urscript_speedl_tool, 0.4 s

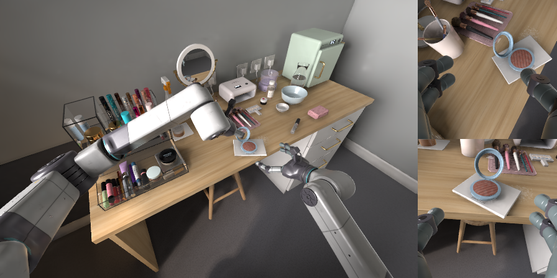R 210 546 447, -44 38 81, 85 -12 52, 105, tips 0 -61 145, 12 63 147, -12 60 146. L 47 436 502, 24 67 70, 82 24 -52, 79, tips 0 49 146, 12 -47 147, -12 -47 147. Camera 621, -4 70 71, 100 5 0

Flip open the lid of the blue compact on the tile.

speedl(in_tool([-0.002, 0.003, -0.002, 0.00, 0.00, 0.00]), a=5) # right
rq_move(44) # right
set_thumb([0.000, 0.000, 0.000]) # right
set_index([0.000, 0.000, 0.000]) # right
set_middle([0.000, 0.000, 0.000]) # right
speedl(in_tool([0.000, 0.000, 0.000, 0.00, 0.00, 0.00]), a=5) # left
rq_move(95) # left
set_thumb([0.000, 0.000, 0.000]) # left
set_index([0.000, 0.000, 0.000]) # left
set_middle([0.000, 0.000, 0.000]) # left
